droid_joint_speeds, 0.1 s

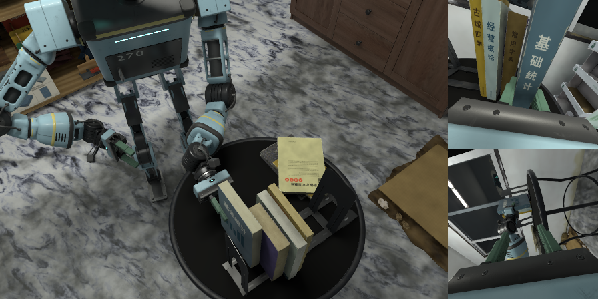R joints 64 58 -108 123 -85 -61 31, 364 -146 65, 84 54 0, 0 -1 -100, 59. L joints 60 -3 -36 75 -50 -52 -115, 712 80 127, 96 18 -20, 19 -98 1, 29. Torso joints 375. Base. Camera 1188 -82 1100, -57 19 -80, 35 94 -3

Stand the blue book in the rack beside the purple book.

[0.00, 0.00, 0.00, 0.00, 0.00, 0.00, 0.00, 0.46, 0.31, -0.05, 0.07, -0.54, -0.02, 0.24, 0.19, 1.00, 0.000, 0.000, 0.000, 0.00]
